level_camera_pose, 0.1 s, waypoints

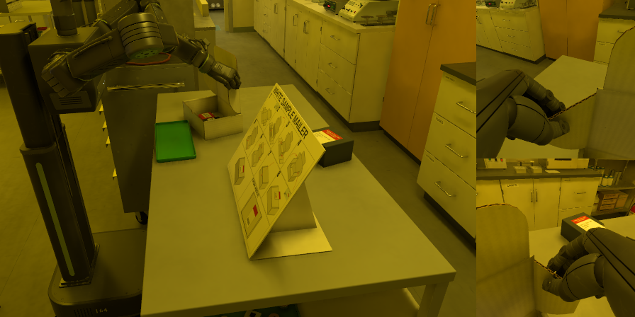R -22 432 1298, 32 80 50, 86 -2 -51, 0, tips 13 34 104, 19 46 105, 5 45 105, -8 34 53, -17 33 48. L -134 442 1530, 53 80 -27, -49 3 -87, 0, tips 13 -32 104, 21 -43 106, 5 -44 105, -8 -34 52, -17 -33 47. Base. Camera 621, -1 49 87, 100 2 0
R495608574532580550586498449000t500500500i500500500m500500500r500500500l500500500 L467611633553580473451503413000t500500500i500500500m500500500r500500500l500500500 B500500500

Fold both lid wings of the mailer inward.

Rt501510496i499495498m500495498r500500496l500500497 Lt502488495i498507497m500506497r500500498l500500498
